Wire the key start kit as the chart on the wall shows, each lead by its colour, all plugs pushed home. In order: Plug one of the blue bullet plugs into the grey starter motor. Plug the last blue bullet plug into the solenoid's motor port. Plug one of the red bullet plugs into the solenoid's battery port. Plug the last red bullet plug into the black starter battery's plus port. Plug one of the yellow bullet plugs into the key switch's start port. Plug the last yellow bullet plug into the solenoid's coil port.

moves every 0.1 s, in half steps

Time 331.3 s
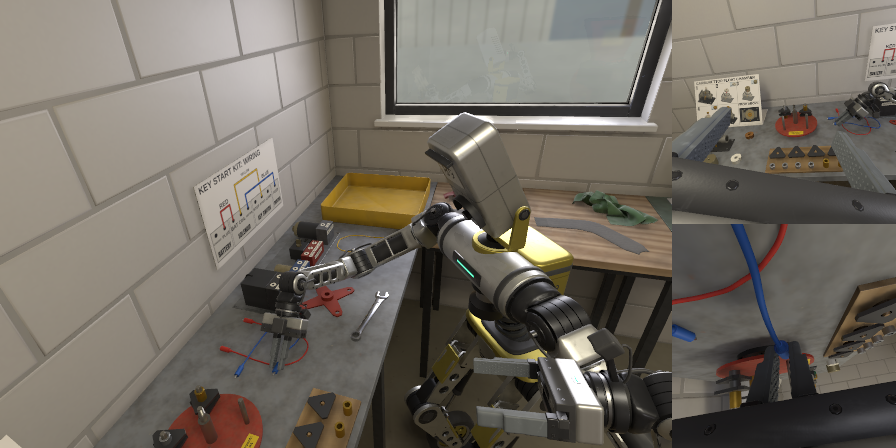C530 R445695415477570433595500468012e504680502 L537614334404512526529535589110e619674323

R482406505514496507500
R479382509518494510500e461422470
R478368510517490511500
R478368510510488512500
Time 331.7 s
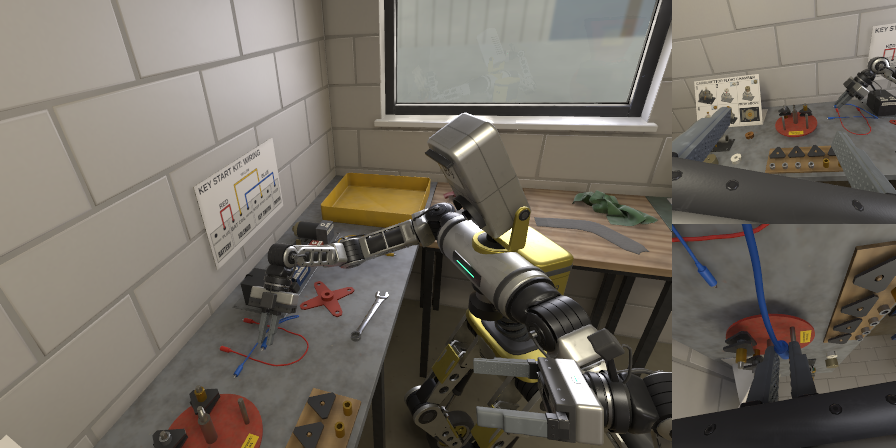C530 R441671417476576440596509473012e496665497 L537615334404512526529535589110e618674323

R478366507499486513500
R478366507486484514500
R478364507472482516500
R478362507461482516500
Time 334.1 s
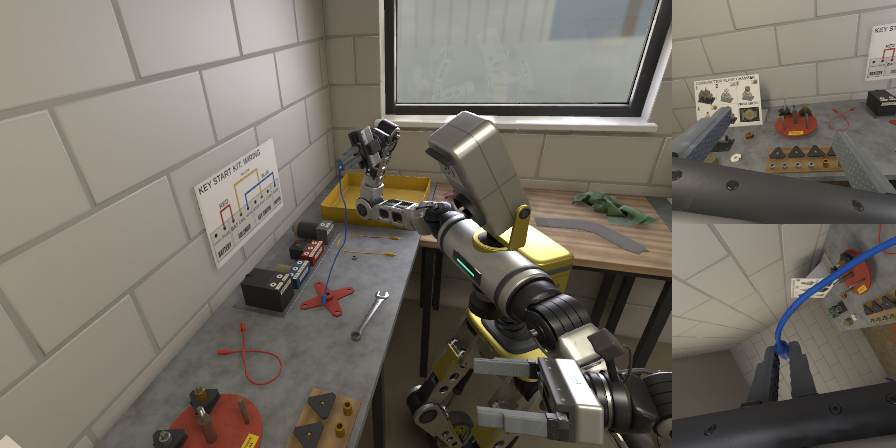C530 R495592494433516427529596495012e520654551 L537615334404512527529535589110e619674323

R533572612554542520500e569528543
R507588605559540506500e553536525
R486590588555534492500e545536518
R478580572547526484500e552528521
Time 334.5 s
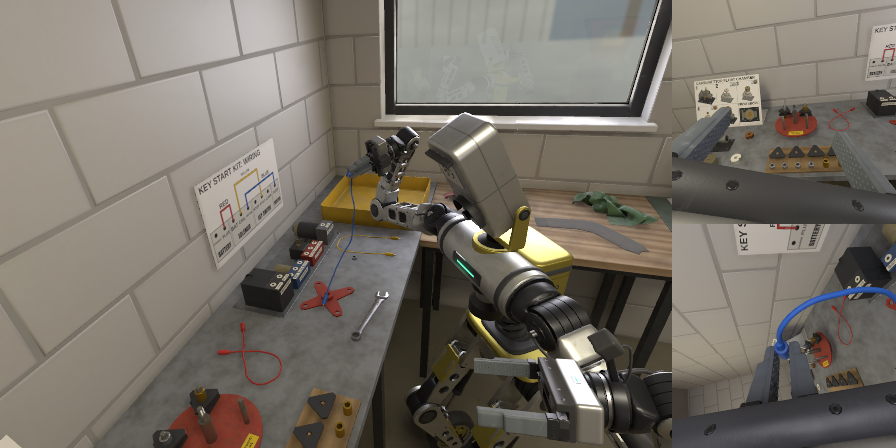C530 R501608517414529458519595526012e532661557 L537615334404512527529535589110e619674323

R477574563540524481500e560526522
R477574563542524480500e565520522
R475576564542522477500e565514519
R475576567543522474500e562510517
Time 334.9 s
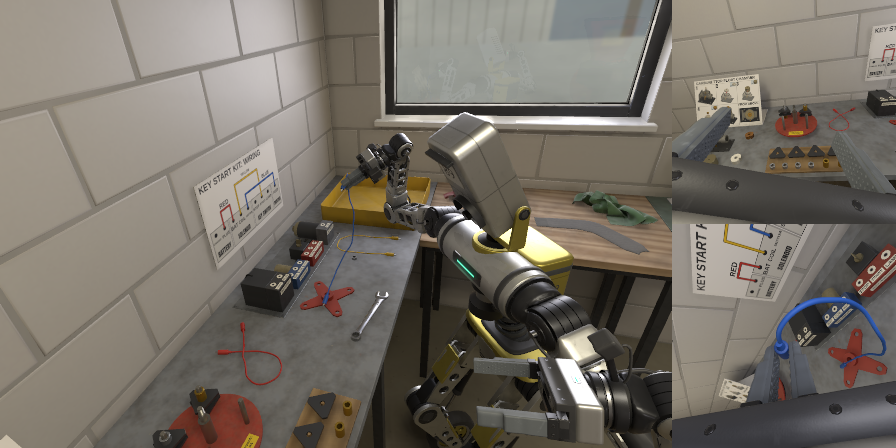C530 R495626532415552489540576551012e545666561 L537614334404512526529535589110e619674323

R473584578546524467500e555506514
R470596592551528461500e550504510
R468604600553528460500e545506506
R468604600548526461500e539502505
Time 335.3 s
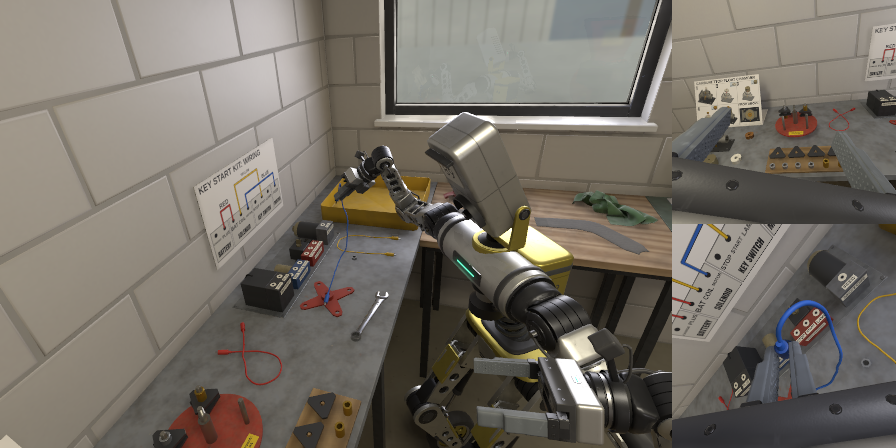C530 R490643548430568521564546562012e556667563 L537614334404512526529535589110e619674323

R467600599541522464500e540488510
R463598596535520470500e533480510
R460596596527516475500
R456594594519510482500
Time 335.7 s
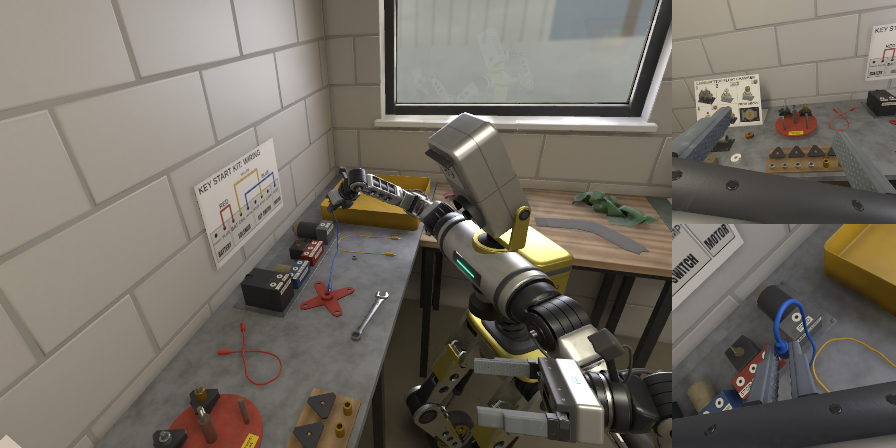C530 R481666571456573553581508558012e563664565 L537615334404512526529535589110e619674323

R457586584511506491500
R459574573505504497500
R468552553
R478534532
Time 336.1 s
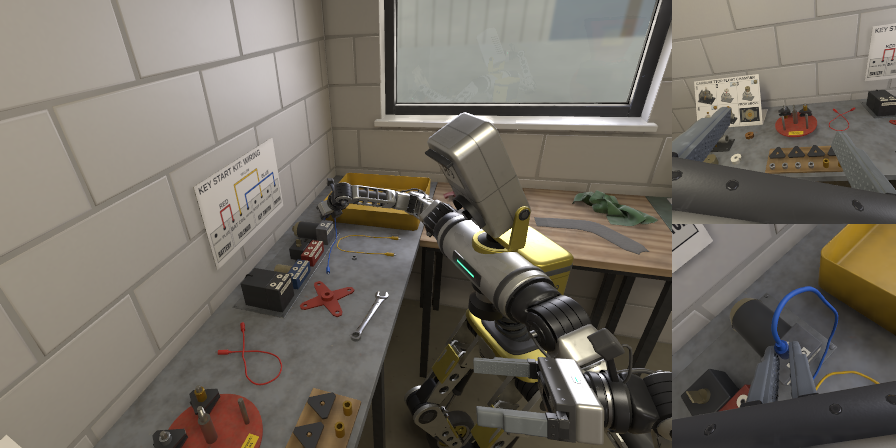C530 R473681586461572558583500556012e563662565 L537614334404512526529535589110e619674323

R490516514
R496506505
hold
hold
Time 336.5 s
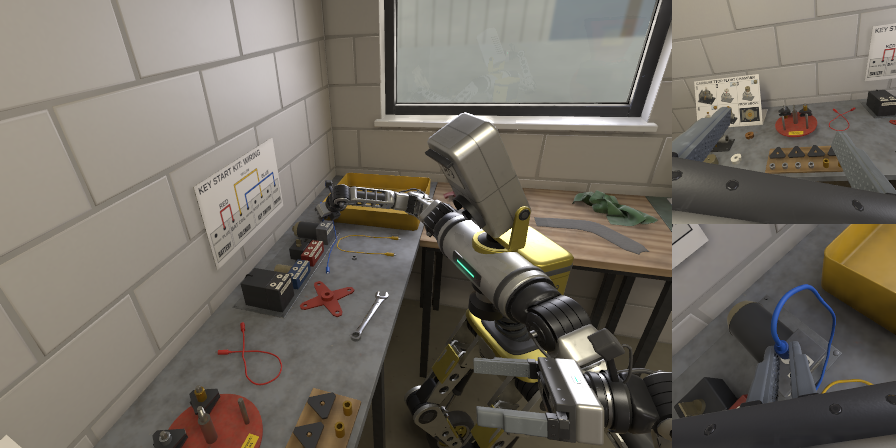C530 R471683588461572558583501556012e562662565 L537614334404512526529535589110e619674323

R500506500
R501514502502500499500
R501516502
R500516500
